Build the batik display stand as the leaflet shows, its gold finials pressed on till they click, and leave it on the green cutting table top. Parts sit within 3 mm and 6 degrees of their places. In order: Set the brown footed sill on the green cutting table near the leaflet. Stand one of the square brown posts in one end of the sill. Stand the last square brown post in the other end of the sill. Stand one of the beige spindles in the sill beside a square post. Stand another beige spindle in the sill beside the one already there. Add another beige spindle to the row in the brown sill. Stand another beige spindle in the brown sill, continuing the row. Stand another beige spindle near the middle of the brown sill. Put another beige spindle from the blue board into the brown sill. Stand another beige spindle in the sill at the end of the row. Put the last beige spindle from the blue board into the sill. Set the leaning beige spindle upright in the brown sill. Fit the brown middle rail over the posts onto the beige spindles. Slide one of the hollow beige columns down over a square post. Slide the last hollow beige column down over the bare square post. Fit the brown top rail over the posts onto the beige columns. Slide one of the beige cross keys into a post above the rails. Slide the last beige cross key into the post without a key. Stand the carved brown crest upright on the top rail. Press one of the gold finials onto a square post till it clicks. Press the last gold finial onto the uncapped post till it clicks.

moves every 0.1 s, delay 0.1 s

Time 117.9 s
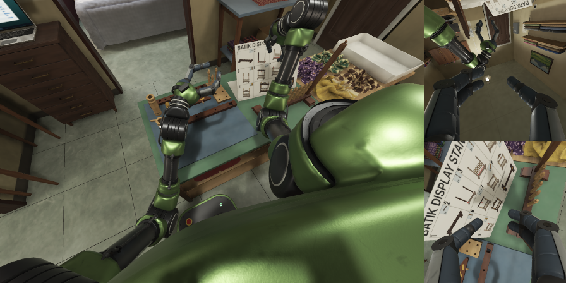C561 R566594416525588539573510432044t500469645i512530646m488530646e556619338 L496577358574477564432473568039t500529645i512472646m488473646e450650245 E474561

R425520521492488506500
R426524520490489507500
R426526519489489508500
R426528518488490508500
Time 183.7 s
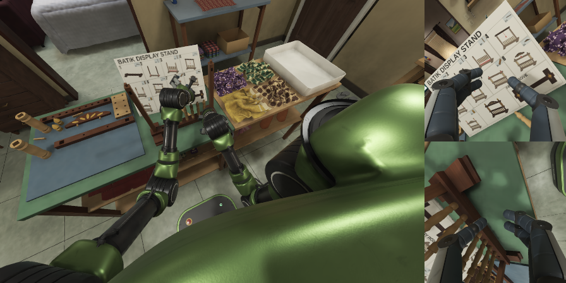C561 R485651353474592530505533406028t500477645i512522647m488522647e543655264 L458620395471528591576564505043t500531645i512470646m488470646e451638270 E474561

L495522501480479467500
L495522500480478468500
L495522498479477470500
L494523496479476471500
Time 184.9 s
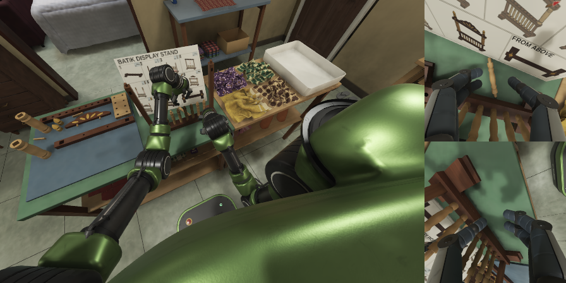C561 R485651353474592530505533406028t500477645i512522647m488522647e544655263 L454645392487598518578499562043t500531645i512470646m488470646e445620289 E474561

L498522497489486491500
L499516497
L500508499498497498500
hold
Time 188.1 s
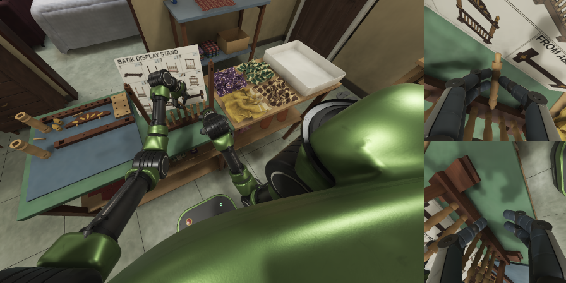C561 R485651353474592530505533406028t500477645i512522647m488522647e544655263 L453650391493599515570494571010t500514644i512487647m488486646e443621288 E474561

L493453493531517522500
L492454490531518523500
L492455485530519523500
L492458481529520523500
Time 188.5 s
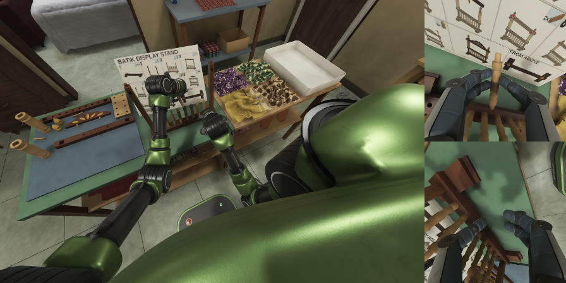C561 R485651353474592530505533406028t500477645i512522647m488522647e543655263 L450635390477583550584491553010t500514645i512487647m488486646e445631279 E474561

L492460476529520524500
L492463472528520525500
L493465468528519526500
L493469465528517527500
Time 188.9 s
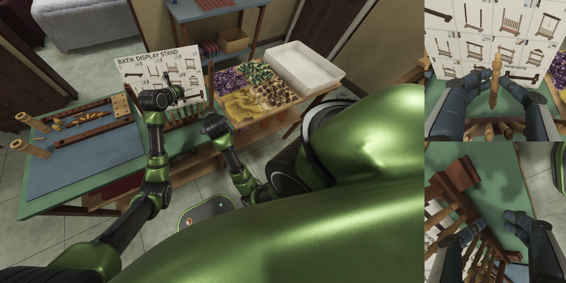C561 R485651353474592530505533406028t500477645i512522647m488522647e544655264 L448621383473555579595503531010t500514645i512487647m488486646e445641266 E474561

L493473461527515528500
L492477456527513530500
L492483449527510531500
L490491441527507531500
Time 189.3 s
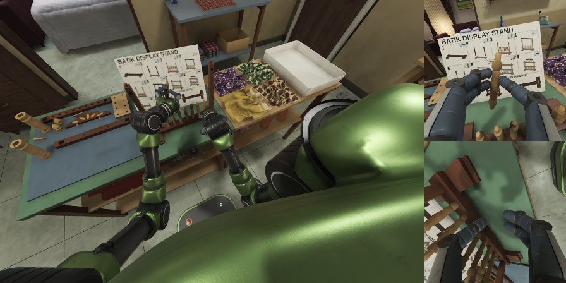C561 R485651353474592530505533406028t500477645i512522647m488522647e544655264 L445612371476520595595526519010t500514645i512487647m488486646e443649250 E474561

L489505436524503524500
L488522436518500512500
L487540444511497496500t500490496i500512495
L485555457505495480500
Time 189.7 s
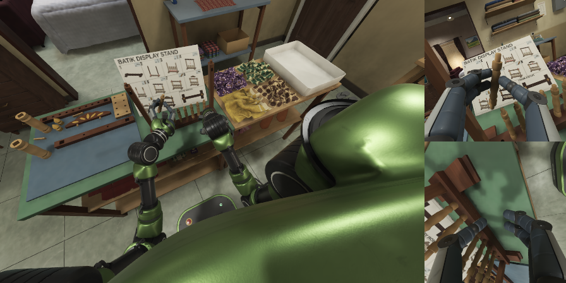C561 R485651353474592530505533406028t500477645i512522647m488522647e544655264 L442614351478491597587543524010t500514645i512487647m488486646e443655222 E474561

L485558473502494470500
L485554488500493466500
L487543500500494470500
L489531508500495479500
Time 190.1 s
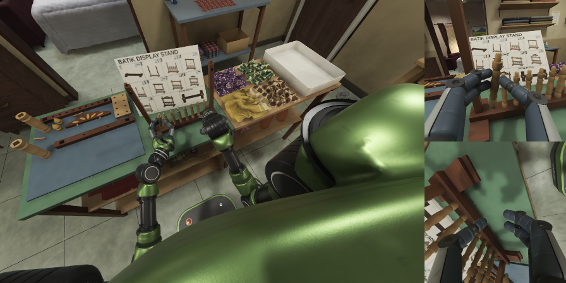C561 R485651354474592530505533406028t500477645i512522647m488522647e543655264 L437632343470496595594514531010t500514645i512487646m488486646e444654202 E474561

L492519510501497489500
L496509507
hold
hold
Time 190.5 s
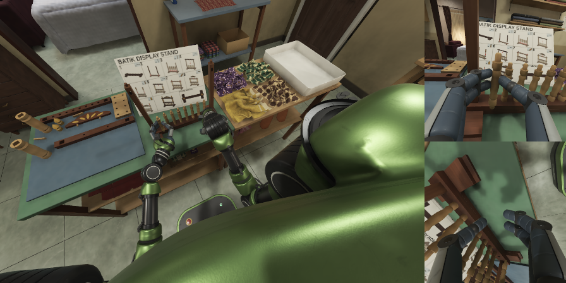C561 R485651354474592530505533406028t500477645i512522647m488522647e543655264 L434639345466500594594500534010t500514645i512487646m488486646e444654202 E474561

hold
hold
hold
L501499500
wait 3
L499500503500500499500
L497500506
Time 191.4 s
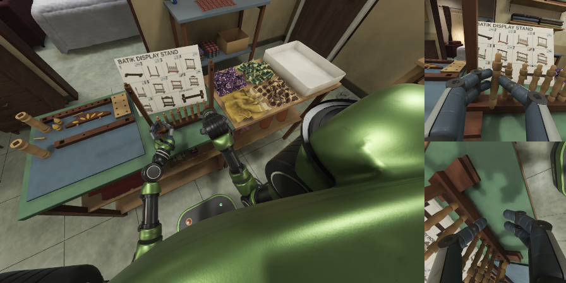C561 R485651354474592530505533406028t500477645i512522647m488522647e543655264 L435639346466500594594500534010t500514645i512487646m488486646e444654203 E474561

L495500509500499499500
L495500509
L495499510501498499500
L495499509
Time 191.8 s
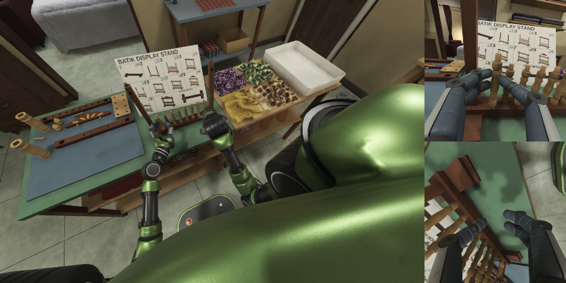C561 R485651354474592530505533406028t500477645i512522647m488522647e543655264 L433639348465500594594500535010t500514645i512487646m488486646e444654205 E474561

L495499509501498499500
L495500509
hold
L498500503
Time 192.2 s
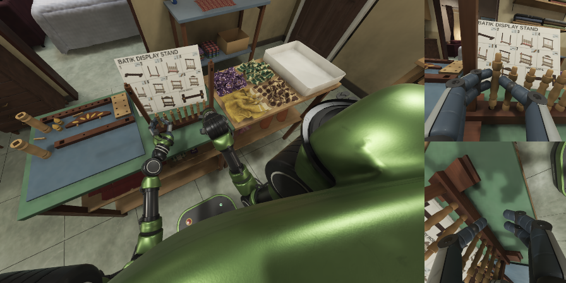C561 R485651354474592530505533406028t500477645i512522647m488522647e543655264 L432639352464499593593498536010t500514645i512487646m488486646e444655209 E474561

hold
hold
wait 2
L499501499
L499503499
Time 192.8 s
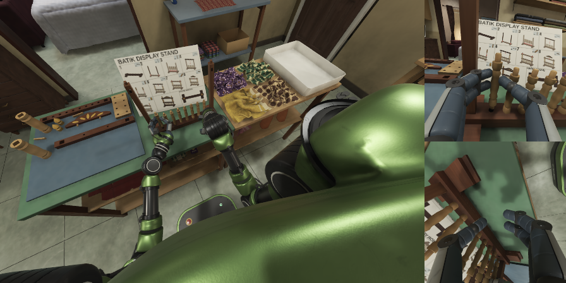C561 R485651353474592530505533406028t500477645i512522647m488522647e543655264 L431639353463499593593498536010t500514645i512487646m488486646e444655210 E474561

L499504499t500491497i500513494
L500505499
L500505500
L500505499
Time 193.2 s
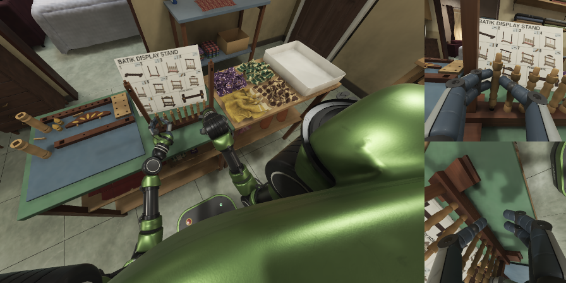C561 R485651353474592530505533406028t500477645i512522647m488522647e543655264 L431640353463499593593498537010t500515645i512488646m488487646e444655209 E474561

L500505499
L500505499
L501506499t500489496i500511495
L501506499
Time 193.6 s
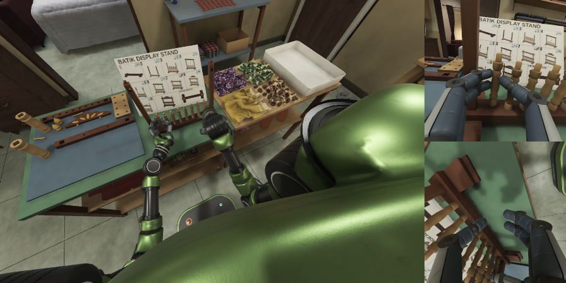C561 R485651354474592530505533406028t500477645i512522647m488522647e543655264 L431642353463499593593498537010t500515645i512488646m488487646e444655209 E474561

L501506499
L500504500
hold
hold
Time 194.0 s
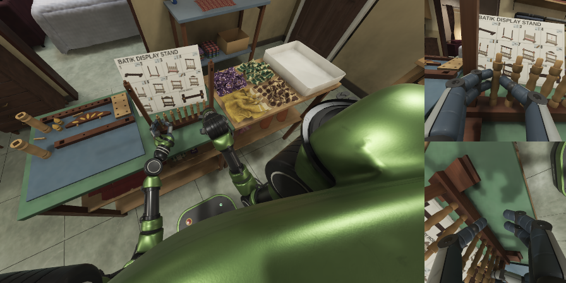C561 R485651354474592530505533406028t500477645i512522647m488522647e543655264 L431644353464500593593498536010t500515645i512488646m488487646e444655209 E474561

L500500499
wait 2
Lt500494498i500506498m500504499
L501500499t500499500i500501500m500500501
Lt500501500i500499500m500498500
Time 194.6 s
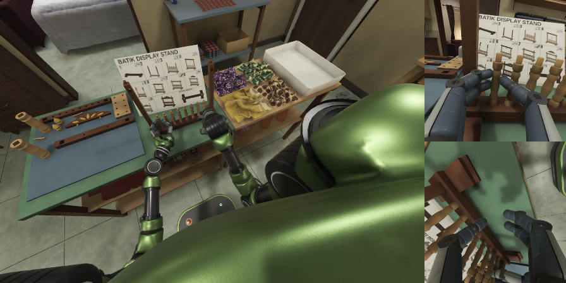C561 R485651354474592530505533406028t500477645i512522647m488522647e543655264 L431644353463499593593498537011t500516645i512488646m488487646e444655209 E474561

Lt500502500i500498500
hold
hold
Lm500499500
L501499498
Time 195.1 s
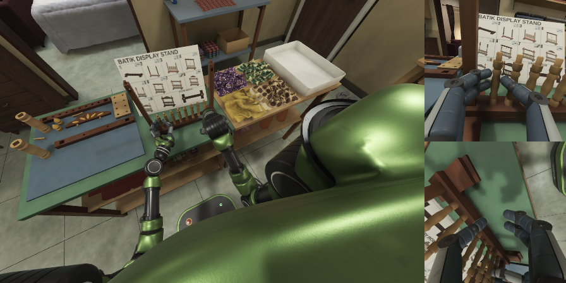C561 R485651354474592530505533406028t500477645i512522647m488522647e543655264 L431645352463500593593498537015t500518646i512486646m488486646e444655209 E474561

L501499497
L502499495
L503499494i500499500
L503499492i500498500m500499501
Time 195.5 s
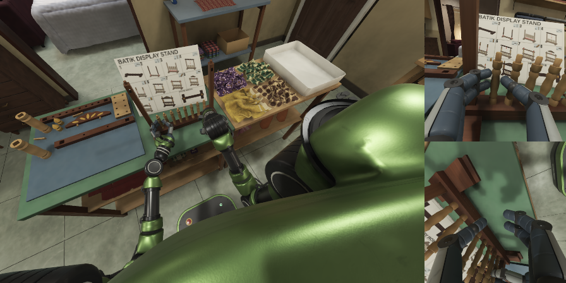C561 R485651353474592530505533406028t500477645i512522647m488522647e543655264 L431645352463500593593498537015t500518646i512486646m488485646e444655208 E474561

L504499489
L506499485m500499501
L508500481m500499500
L509500478
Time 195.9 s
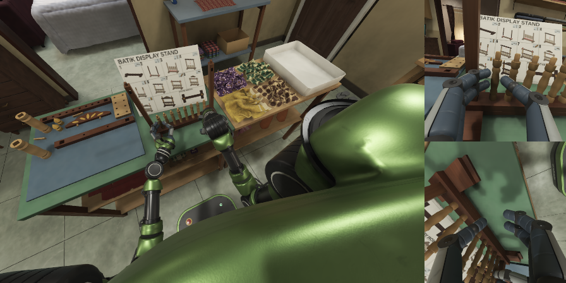C561 R485651353474592530505533406028t500477645i512522647m488522647e543655264 L432644349463500593593498537017t500518646i512484646m488484647e444654205 E474561

L509500477
L508499477
L507499481
hold
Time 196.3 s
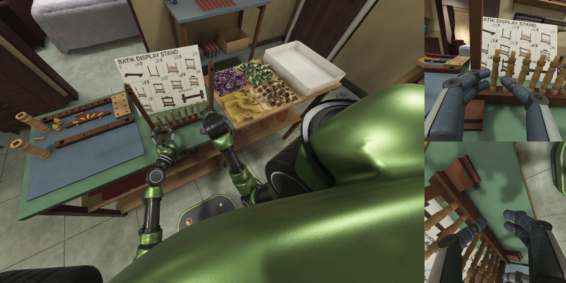C561 R485651354474592530505533406028t500477645i512522647m488522647e543655264 L435645342463500593593498537017t500518646i512484646m488483647e444653198 E474561

hold
hold
hold
R495486503502500500500 L490500495497501497500t500509500i500491500m500492500
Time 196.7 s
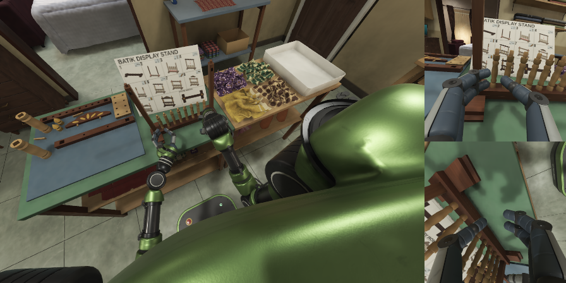C561 R485651354474592530505533406028t500477645i512522647m488522647e543655264 L436645339464500593593498536017t500518646i512484646m488483647e444653195 E474561

R490471508504501501500 L478500491493502492500t500517500i500483500m500483500
R483451515507501502500 L461500486487503486500t500521500i500478500m500478500
R479438520508501504500 L448500483482504481500m500484500
R476430525511501506500 L437500483479502478500
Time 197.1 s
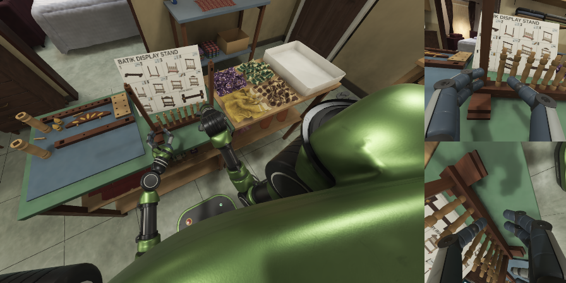C561 R483644356474590534504536407028t500477645i512522647m488522647e539655269 L431645337466508594594494535046t500533646i512469646m488469647e447652194 E474561

R476427529513500509500 L430500486476500476500i500496500
R477427532515500512500 L427499494476495475500
R479430533516499514500 L426499502476490474500t500501500
R483441529515499513500 L427499511477484474500
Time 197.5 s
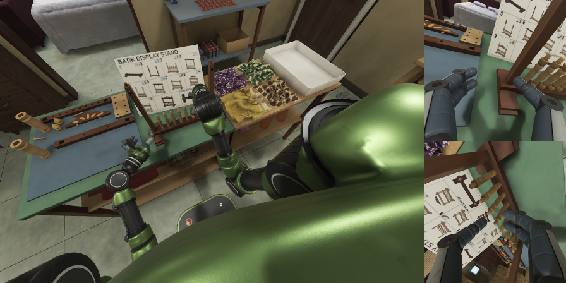C561 R475621365467583545500548412028t500477645i512522647m488522647e526652285 L410646333473538588590478537063t500540646i512460646m488461647e450654206 E474561

R488454522513498511500 L428499517477480474500
R493472513 L428498521478476474500
L427498523479473474500
R499495501502500502500 L428498524480471475500
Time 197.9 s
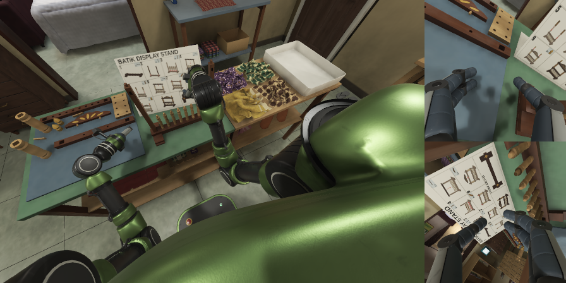C561 R470604374456570556494560420028t500477645i512522647m488522647e521648293 L386647337474567570572466560063t500541646i512460646m488460647e435654227 E474561

L429498525481469476500
R501499499 L430497525482468477500
L430497525482466478500
L431498524483466479500
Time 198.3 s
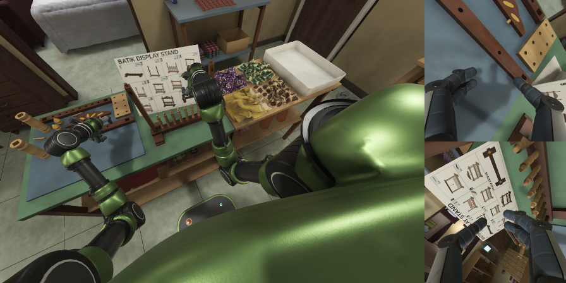C561 R469603374455569557493561421028t500477645i512522647m488522647e521648293 L362647344477587544538466586063t500541646i512460646m488460647e418646247 E474561

L432498524483465480500
L435499522484465482500
L439499521485466484500
L446499518487469487500
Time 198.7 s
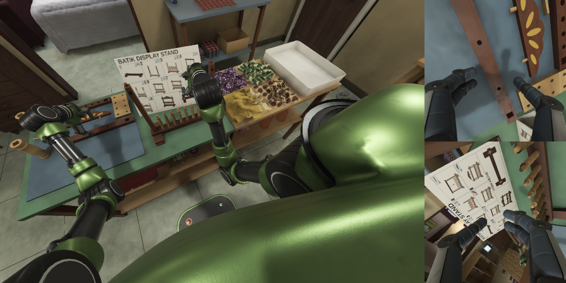C561 R469603374455569557493561421028t500477645i512522647m488522647e521648293 L339647351487597519494481598063t500541646i512460646m488460647e401630264 E474561

L454499515489473490500
L466499511492479493500
L477500508495485496500
L489500504497491498500
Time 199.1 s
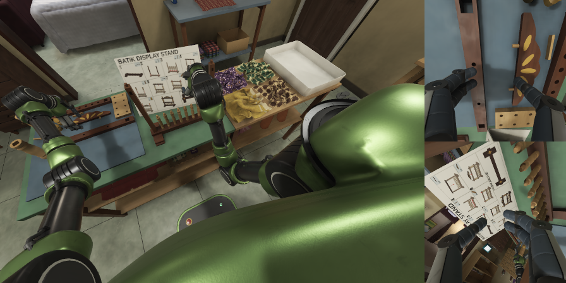C561 R469603374455569557493561421028t500477645i512522647m488522647e521648293 L323647356498600502462497592063t500541646i512460646m488460647e389609276 E474561

L496500502
hold
hold
hold
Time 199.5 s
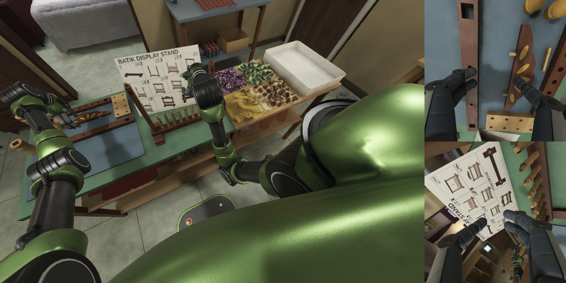C561 R469603374455569557493561421028t500477645i512522647m488522647e521648293 L319647357500600500454500589063t500541646i512460646m488460647e386602278 E474561

hold
hold
hold
L502499499
R502499500
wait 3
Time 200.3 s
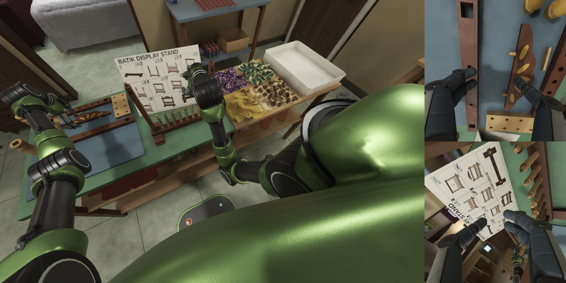C561 R470602374455569557493561421028t500477645i512522647m488522647e521648293 L320647357500600500454500589063t500541646i512460646m488460647e386602278 E474561

hold
B506504500
B517510500
B530517500
B540523501
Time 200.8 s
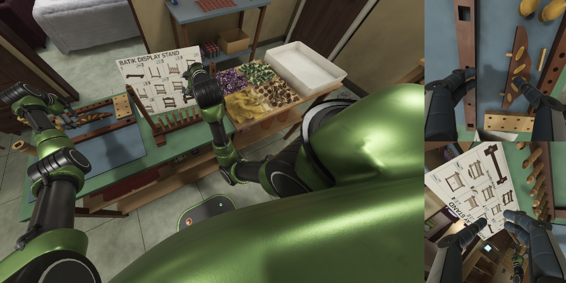C561 R469602375454568557493561421028t500477645i512522647m488522647e521649293 L319646358499600500454500589063t500541646i512460646m488460647e386603279 E474561

B547527501
B551529501
L501497498 B550529501
B545526501
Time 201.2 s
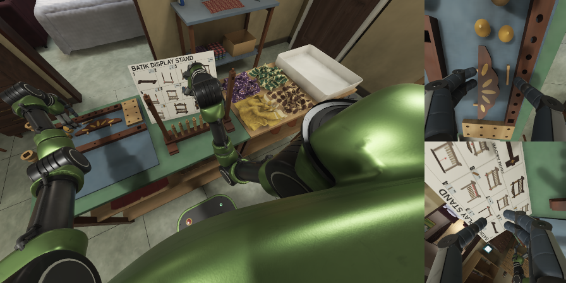C561 R470603374455569557493561421028t500477645i512522647m488522647e524648291 L320648357500600500454500589063t500541646i512460646m488460647e389602276 E474561

B536521500
B526515500
B514508500
hold
